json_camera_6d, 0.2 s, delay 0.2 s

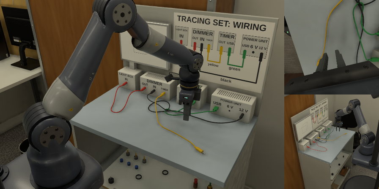R 172 79 1044, 3 88 48, 33 -46 82, 26. Base. Camera 663, -3 -88 -48
{"arm": {"position": [0.172, 0.079, 1.044], "rotation": [-0.942, -0.136, 0.306, 0.334, -0.459, 0.823], "gripper": 0.026}, "base": [0.000, 0.000, 0.000]}

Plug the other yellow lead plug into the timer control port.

{"arm": {"position": [0.203, 0.133, 0.972], "rotation": [-0.684, -0.332, 0.650, 0.729, -0.342, 0.593], "gripper": 0.026}, "base": [0.000, 0.000, 0.000]}
